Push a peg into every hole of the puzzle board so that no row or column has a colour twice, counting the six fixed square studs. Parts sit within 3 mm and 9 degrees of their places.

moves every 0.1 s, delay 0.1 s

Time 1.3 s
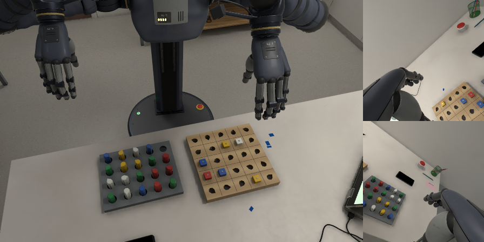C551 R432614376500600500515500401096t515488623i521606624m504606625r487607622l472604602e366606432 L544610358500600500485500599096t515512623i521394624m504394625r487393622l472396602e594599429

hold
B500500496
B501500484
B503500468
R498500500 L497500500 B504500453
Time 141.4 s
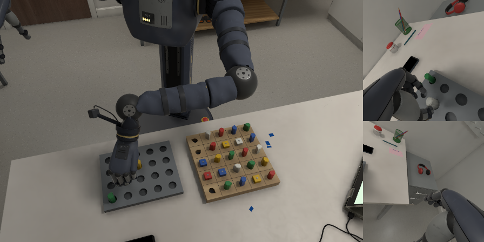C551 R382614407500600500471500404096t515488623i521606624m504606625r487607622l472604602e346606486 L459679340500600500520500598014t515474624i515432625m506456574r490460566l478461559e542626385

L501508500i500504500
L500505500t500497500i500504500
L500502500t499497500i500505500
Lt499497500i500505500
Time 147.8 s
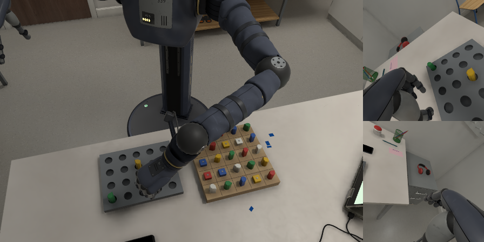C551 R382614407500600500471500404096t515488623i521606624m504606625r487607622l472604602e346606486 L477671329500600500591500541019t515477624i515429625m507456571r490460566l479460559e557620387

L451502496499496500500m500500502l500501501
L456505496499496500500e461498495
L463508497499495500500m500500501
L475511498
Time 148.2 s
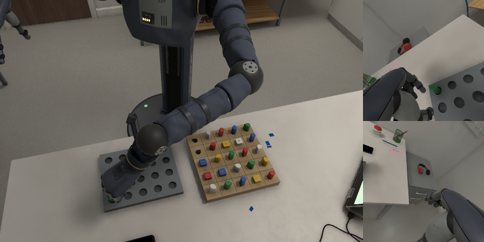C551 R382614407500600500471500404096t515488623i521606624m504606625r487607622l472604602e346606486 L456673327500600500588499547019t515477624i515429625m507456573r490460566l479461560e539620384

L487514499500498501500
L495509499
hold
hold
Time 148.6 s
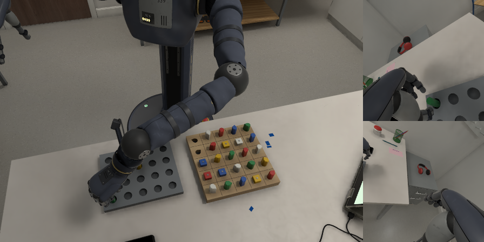C551 R382614407500600500471500404096t515488623i521606624m504606625r487607622l472604602e346606486 L451677326500600501587500549019t515477624i515429625m507456574r490460566l479461560e535622384

hold
L501506500499502500500t500496501i500505500
L501512500499504500500
L500513500t500496500i500505500
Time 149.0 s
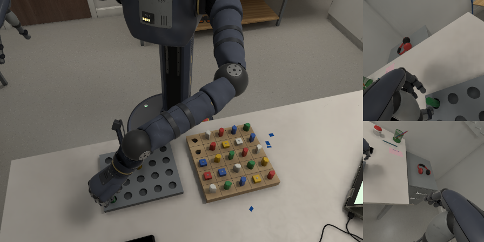C551 R382614407500600500471500404096t515488623i521606624m504606625r487607622l472604602e346606486 L451680326500600500588500547015t515475625i515432626m507456574r490460566l479461560e535624385

L500509500t500494500i500506500
L500505500t500494500
Li500506500
Lt500495500i501506500
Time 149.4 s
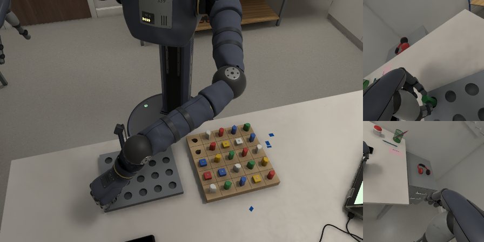C551 R382614407500600500471500404096t515488623i521606624m504606625r487607622l472604602e346606486 L451683326500600499589500546006t515469625i515438626m507456574r490460566l479461560e534625385

Lt500499500i500503500
Lt501493498i501506498l500500499
L500498500t502487496i502511496m500500497r500500497l501500497
L500489500500501500500t502484494i503514494
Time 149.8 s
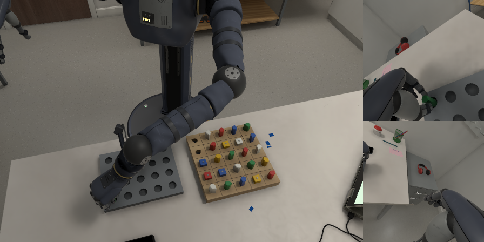C551 R382614407500600500471500404096t515488623i521606624m504606625r487607622l472604602e346606486 L451682326500600499589500546005t515468625i515440626m507456574r490460566l479461559e535625385

L502478501500503500500t501485495i502514495m500500497r500500497l501499497
L508470505500505500500t501484495i502515495m500500497r500500497l501500497
L516468511500507500500m500500497r500500497l500500498e524482498
L528476518500508500500m500500497r500500497l500500498e538486501
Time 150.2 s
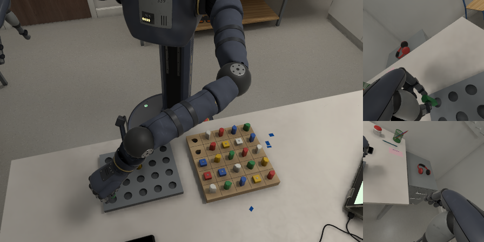C551 R382614407500600500471500404096t515488623i521606624m504606625r487607622l472604602e346606486 L454671328500600499592501540003t515466624i516440626m507456569r490460561l479461555e540619384

L538486524500508500500
L543494527501508500500m500500497r500499497l500499498
L544499527501508500500
L544501528501508499500
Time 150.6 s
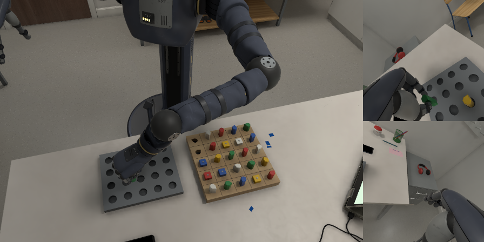C551 R382614407500600500471500404096t515488623i521606624m504606625r487607622l472604602e346606486 L469667338500600499595501530003t515466624i515440626m507456566r491459558l479460553e556618386

L543501528501509499500m500500497r499499498l500499499
L543501528501509500500
L544501528501508500500
L544500527501508500500m500499499r500498499l500499499e538495524
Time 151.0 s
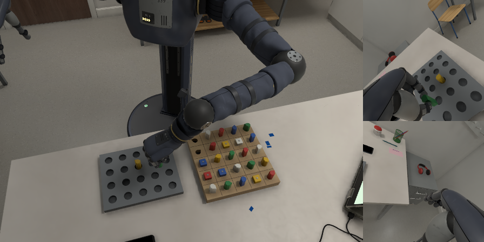C551 R382614407500600500471500404096t515488623i521606624m504606625r487607622l472604602e346606486 L490667351500600499599500517003t515466624i515440626m507456563r490458556l478459552e580619397

L544501527501508500500
L543502528501508500500
L541504527501508500500
L535511522501508499500
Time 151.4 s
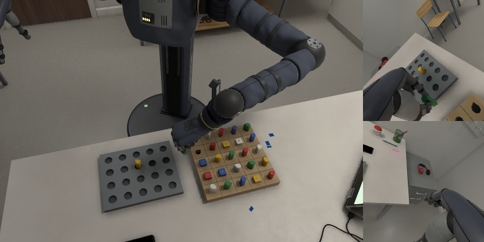C551 R382614407500600500471500404096t515488623i521606624m504606625r487607622l472604602e346606486 L509668363500600499600500505004t515466624i515440626m507455562r490457556l478458551e596617410

L526517516501508499500
L514519509501506500500
L505517503500504500500
L501510500t503485496
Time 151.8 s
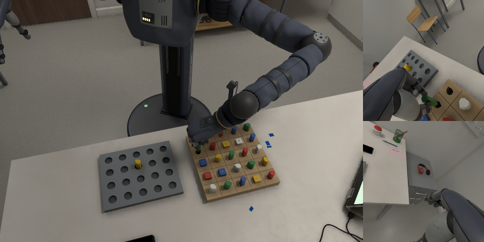C551 R382614407500600500471500404096t515488623i521606624m504606625r487607622l472604602e346606486 L516675368500600499600500496004t515466624i515440626m507455562r490457556l478458551e600618415

hold
L500500500501500500500
hold
L500500500500500500500
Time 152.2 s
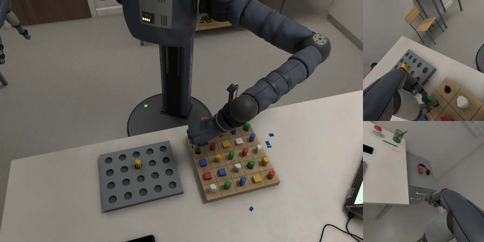C551 R382614407500600500471500404096t515488623i521606624m504606625r487607622l472604602e346606486 L516676368500600500600500495004t516466625i515440626m507455562r490457556l478458551e599619415

hold
L501502499500501502500
L501504498500502503500
L501504498
L500504499
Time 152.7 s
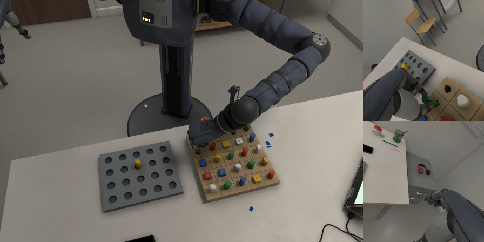C551 R382614407500600500471500404096t515488623i521606624m504606625r487607622l472604602e346606486 L516677367497600500600503493004t516466625i515440626m507455562r490457556l478458551e600619415

L500505500
L500505501
hold
L500501500t501485495
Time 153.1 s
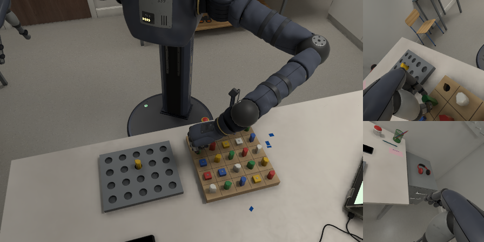C551 R382614407500600500471500404096t515488623i521606624m504606625r487607622l472604602e346606486 L516679367497600500600503493004t516466625i515440626m507455562r490457556l478458551e599620415

hold
hold
L500503500
L500505500
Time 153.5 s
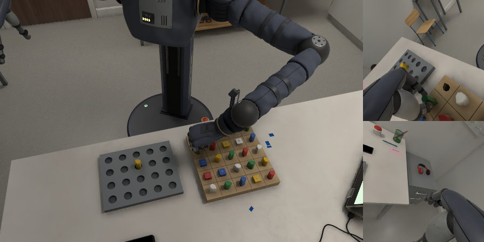C551 R382614407500600500471500404096t515488623i521606624m504606625r487607622l472604602e346606486 L516679367497600500600503493004t515466625i515440626m507455562r490457556l478458551e599620415

L500506500
L500505500
hold
hold
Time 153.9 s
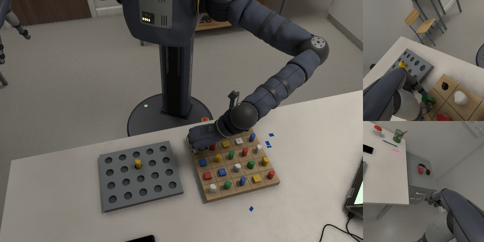C551 R382614407500600500471500404096t515488623i521606624m504606625r487607622l472604602e346606486 L516682367497600500600503493004t515466625i515440626m507455562r490457556l478458551e599621414

Lt501489496i502512496
L500500500t500496499i500504499
L500499500t500501500i500499500
L500496500t500502500i500498500
L499487500500499499500t500503500i500497500
L496479499500497498500t500504500i499496500
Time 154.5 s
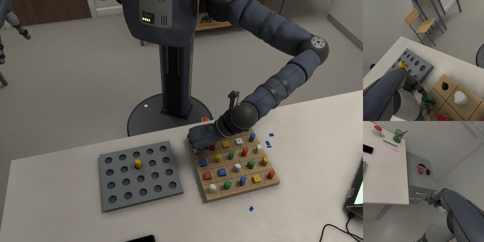C551 R382614407500600500471500404096t515488623i521606624m504606625r487607622l472604602e346606486 L516681367498600500600502493007t515468625i515438626m507455562r490457556l478458551e599620414

L484478496501494498500t500509500i499491500m500501505r500502504l501502502e493493490
L471482493501492499500t500507500i500493500m500501504l501503504e486495483
L460490489500492500500m499501508r500502507l500501504
L454497488500492500500m499501507r500500504l500501503
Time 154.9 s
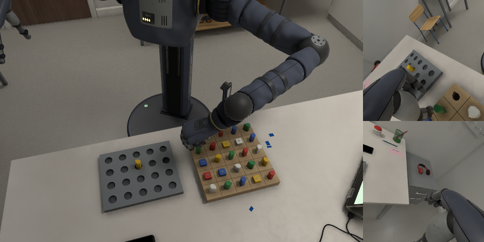C551 R382614407500600500471500404096t515488623i521606624m504606625r487607622l472604602e346606486 L508672365500600500600500503019t515477625i515429626m507456566r490459559l479460554e593618408

L451499488500491500500r500500502
L452499488499491500500r500500502l500500502
L452500488499491500500m500500502l500500502
L453502488500491500500r500500502e463501478
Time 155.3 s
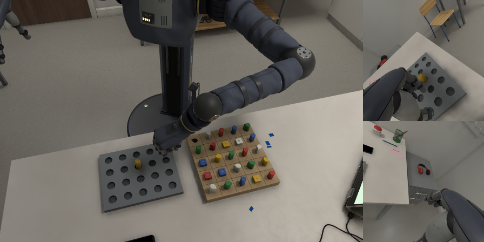C551 R382614407500600500471500404096t515488623i521606624m504606625r487607622l472604602e346606486 L487671359500600500599500516019t515477625i515429626m506457573r490459563l478461557e578621396

L458506489500491501500r500500502l501500502e466500482
L465509491499492501500
L477512494499494500500r500501501
L489513497499495500500l500500501
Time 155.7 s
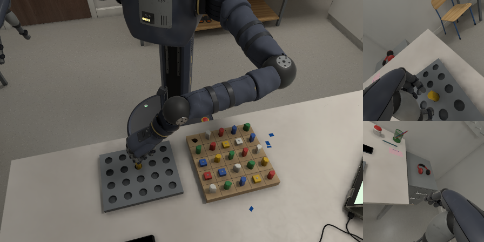C551 R382614407500600500471500404096t515488623i521606624m504606625r487607622l472604602e346606486 L469674355500600501596500528019t515477625i515429626m506457574r490459566l479461559e565622390

L496509499
hold
hold
hold
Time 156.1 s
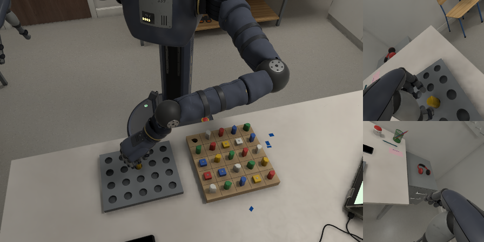C551 R382614407500600500471500404096t515488623i521606624m504606625r487607622l472604602e346606486 L468677354500600500595500531019t515477625i515429626m506457574r490460566l479461560e565623390

L500505500t500494500i500507500
L500511500500499500500
L500512500t500494500i500507500
L501510500t500495500i500508500
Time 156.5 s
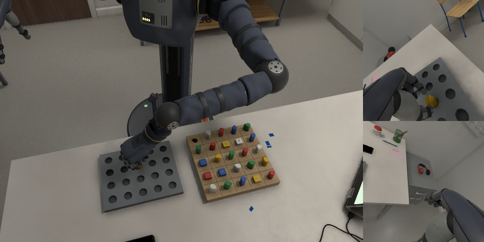C551 R382614407500600500471500404096t515488623i521606624m504606625r487607622l472604602e346606486 L467680354500600500595500532011t515472625i515434626m506457574r490460566l479461560e564624390

Lt500495500i500507500
L500501500t500495499i501508499
L500500500t500497499
Lt501492498i502510497m500500499r500500499l500500499
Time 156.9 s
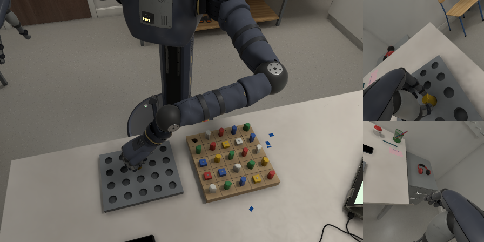C551 R382614407500600500471500404096t515488623i521606624m504606625r487607622l472604602e346606486 L468682354500600500595500532005t515469625i516440626m506457574r490460566l479461560e564625390

Lt501486496i502514495m500500497r500500497l501500497
L500498500t501484495i502515494
L500489500500499500500t501483495i502516495m500500497r500500497l501499497
L501478501500498500500t502483495m500500497r500500497l501500498
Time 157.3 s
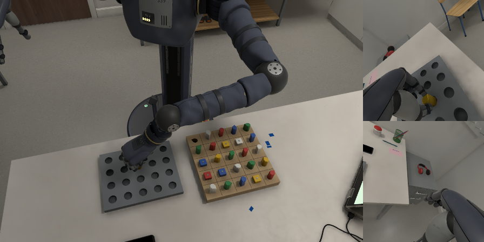C551 R382614407500600500471500404096t515488623i521606624m504606625r487607622l472604602e346606486 L468681354500600500595500532004t515468624i516442626m506457571r490460563l479460556e564624390

L507471504500497500500t502484495i503516494m500500497r500500497l500500498
L515469509501496500500m500500497r500500497l500500498
L528475515500495500500
L538485520500495499500m500500497r500499497l500499498e539487518
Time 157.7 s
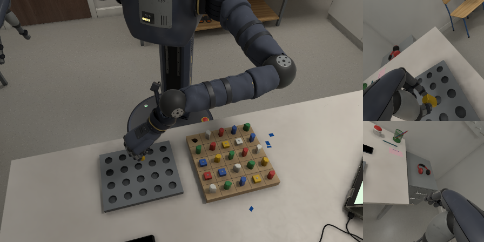C551 R382614407500600500471500404096t515488623i521606624m504606625r487607622l472604602e346606486 L472669357500600500593500537004t515468625i516442626m506457568r490460560l479460554e569620391

L543493522500495500500
L544498523501496500500m500500497l500499498
L543501523501496500500
L543501523501495499500m500499498r499499499l500499499
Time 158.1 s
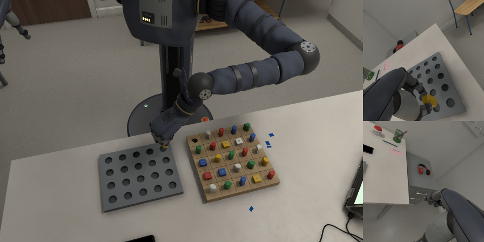C551 R382614407500600500471500404096t515488623i521606624m504606625r487607622l472604602e346606486 L493667368499600500590501545004t515468624i516442626m506457564r490459557l479459552e591616405

L543502523501495499500
L542504522500495500500
L534511518500496500500t503484495m500499499r500498499
L524516513501496500500
